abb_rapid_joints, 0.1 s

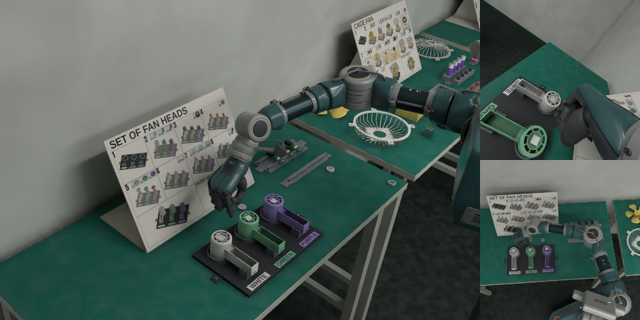R joints 86 12 -97 66 110 -48 -23, 600 143 105, -11 5 -99, 33 94 1, 0, tips 21 44 81, 17 48 125, 6 43 74, -10 40 67, -22 39 60. Torso joints 665. Base. Camera 242 1186 1035, 26 -78 -57, -93 -36 7
MoveAbsJ [86.5,11.7,-96.6,65.8,110.4,-48.4,-23.1], vmax, fine, tool0;
g_MoveTo 0.0;
Set_thumb [21.2,44.4,80.6];
Set_index [17.4,48.2,124.6];
Set_middle [5.8,43.4,74.3];
Set_ring [-9.9,40.0,66.6];
Set_little [-22.0,38.7,60.1];
Set_torso [665.4];
Set_base [0.0,0.0,0.0];

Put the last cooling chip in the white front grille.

MoveAbsJ [88.9,16.9,-99.3,75.6,105.4,-45.0,-17.4], vmax, fine, tool0;
Set_thumb [20.9,43.9,80.7];
Set_index [17.5,47.9,125.0];
Set_middle [6.0,43.5,75.0];
Set_ring [-10.0,40.2,66.6];
Set_little [-22.0,38.2,60.6];
